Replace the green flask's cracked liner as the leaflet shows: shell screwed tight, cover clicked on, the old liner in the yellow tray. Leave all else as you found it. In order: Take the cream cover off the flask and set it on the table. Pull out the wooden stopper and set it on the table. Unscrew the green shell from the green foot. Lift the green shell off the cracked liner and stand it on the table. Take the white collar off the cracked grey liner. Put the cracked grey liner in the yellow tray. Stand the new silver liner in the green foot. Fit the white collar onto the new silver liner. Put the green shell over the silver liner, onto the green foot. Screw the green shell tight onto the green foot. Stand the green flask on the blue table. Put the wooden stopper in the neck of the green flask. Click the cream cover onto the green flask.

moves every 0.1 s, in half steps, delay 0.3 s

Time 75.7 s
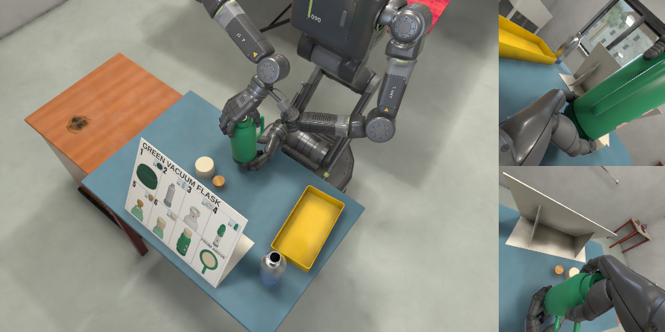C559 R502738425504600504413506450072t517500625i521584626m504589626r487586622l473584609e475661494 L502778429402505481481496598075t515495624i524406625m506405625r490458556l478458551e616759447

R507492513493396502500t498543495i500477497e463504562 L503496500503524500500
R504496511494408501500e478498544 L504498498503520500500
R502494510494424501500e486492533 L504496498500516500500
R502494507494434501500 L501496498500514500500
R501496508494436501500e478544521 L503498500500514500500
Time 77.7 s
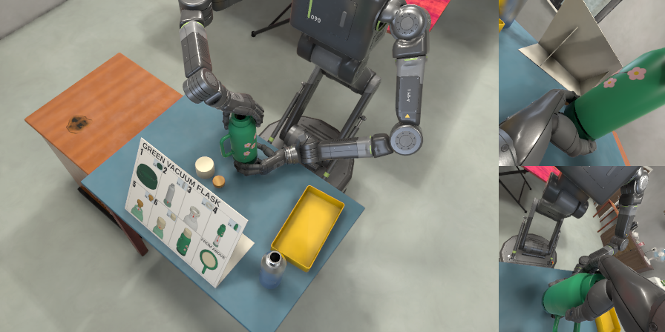C559 R501737432506600493591497540072t516500625i521584626m504589626r487587622l473584609e468687497 L503778429411506544544494590075t515495624i524406625m507405625r490457556l478458551e626743424

L500496503
R500496503499500502500
hold
Lt506457492i497525500
hold
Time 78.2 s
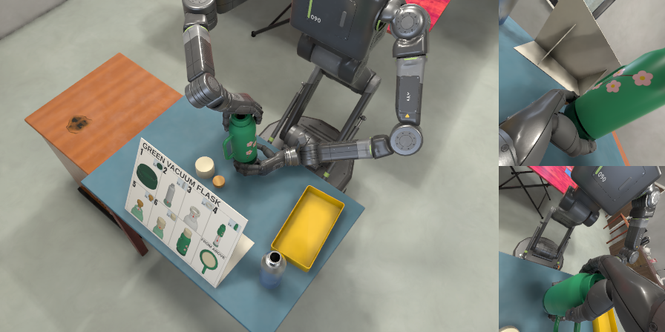C559 R500737432507600493585498553072t516500625i521584626m504589626r487587622l473584609e470687494 L503778429412506547547494588075t515495624i525406625m507405625r490457556l478458551e626742423

L500496503
Lt506456491
Lt506455490i498526499
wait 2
Lt503472497i499516501m500514499
L500498503t501495500i500503500m500503500
Lt500501500i500499500m500499500
L500496503t500501500i500499500m500499500
Lt500501500i500498500m500498500
L502496501t501501500i500498500m500498500
Lt501508499i500494500m500493500r500501502l500501502
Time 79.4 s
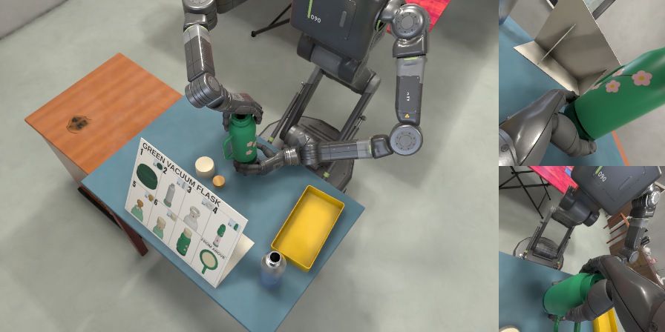C559 R500737432506600493585498553072t516500625i521584626m504589626r487587622l473584609e470687494 L503778429412506547547494588078t515497624i524404625m506404625r490457556l478458551e626742423

Lt501513499i500492499m500492500r500501504
R503494503499508502500 L510498498t500513499i500494500l501502505
R503494503500520500500 L519498492r500501506l501501503
R505492504501540498500 L537498483t500502500l501502504
R507494503501560498500e465498544 L549498478r500501505
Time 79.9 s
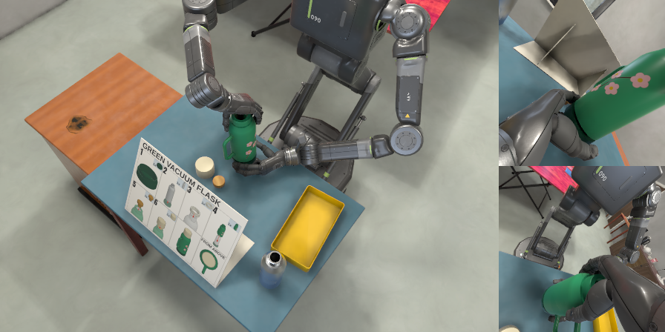C559 R500738432506600493585499553072t515500625i522584626m504589626r487587622l473584609e470687494 L503777429412506547547493588094t515505623i524397624m506396625r490458558l478459552e626742423

R512494502501582498500e455494562 L557498474500496497500r500500502l501501503
R514494501504598498500e454490573 L558494480498492496500r500500502l500500502
R514492498504608498500e456482580 L556494494495482491500
R513492497503610497500e465468569 L551494507493472487500
R512492494501600496500e478450549 L541496523491468482500
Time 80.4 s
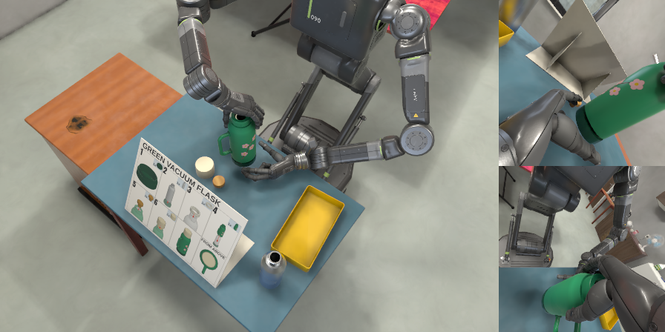C559 R501738432503600493599498515072t515500625i522584626m504589626r487587622l473584609e463687503 L513778424412506547546493588096t515513623i524394624m506394625r490460565l479461558e634738420

R509492492501588496500e492432529 L533494526489466481500
R506492492501580498500e503426513 L527498530489466478500e505506509
R503494493503574500500e510428500 L524500527492470481500e501518518
R505496494501568498500t500542495r502493499e516434493 L518498522491476485500
R504496495501564498500e515464484 L518496519492478488500
